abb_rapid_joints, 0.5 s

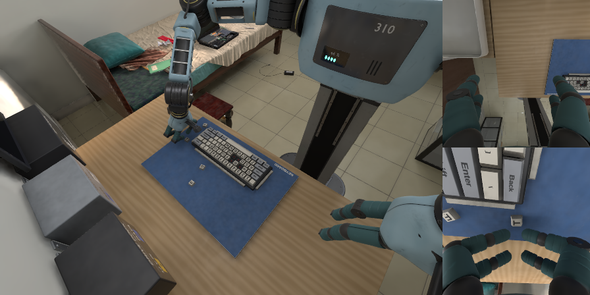R joints 97 69 -122 104 -108 72 -146, 440 -401 30, 3 -25 -97, 99 12 0, 14, tips 19 -15 109, 19 15 109, -19 15 109, -19 -15 109. L joints 113 40 -98 82 -74 99 -48, 524 211 296, 0 0 -100, 0 -100 0, 112, tips 19 66 131, 19 -66 131, -19 -66 131, -19 66 131. Torso joints 690. Base. Camera 682 110 606, -40 -47 -79, -68 73 -9
T_ROB_R: MoveAbsJ [97.1,68.8,-122.4,104.4,-107.7,71.9,-145.7], vmax, fine, tool0;
T_ROB_R: g_MoveTo 13.8;
T_ROB_R: Set_thumb [18.5,-15.1,109.0];
T_ROB_R: Set_index [18.6,15.0,109.4];
T_ROB_R: Set_middle [-18.6,14.7,109.3];
T_ROB_R: Set_ring [-18.6,-14.7,109.2];
T_ROB_L: MoveAbsJ [113.0,40.3,-98.3,82.4,-73.5,98.9,-47.9], vmax, fine, tool0;
T_ROB_L: g_MoveTo 111.7;
T_ROB_L: Set_thumb [18.6,66.1,131.0];
T_ROB_L: Set_index [18.6,-66.1,131.0];
T_ROB_L: Set_middle [-18.6,-66.1,131.0];
T_ROB_L: Set_ring [-18.6,66.1,131.0];
Set_torso [689.6];
Set_base [0.0,0.0,0.0];

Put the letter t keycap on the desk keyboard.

T_ROB_R: MoveAbsJ [97.1,68.4,-122.4,104.5,-107.8,72.0,-145.3], vmax, fine, tool0;
T_ROB_R: g_MoveTo 13.9;
T_ROB_R: Set_thumb [18.5,-14.6,108.9];
T_ROB_R: Set_index [18.6,14.3,108.9];
T_ROB_R: Set_middle [-18.6,14.8,109.2];
T_ROB_R: Set_ring [-18.6,-14.8,109.1];
Set_base [0.0,-0.1,0.0];
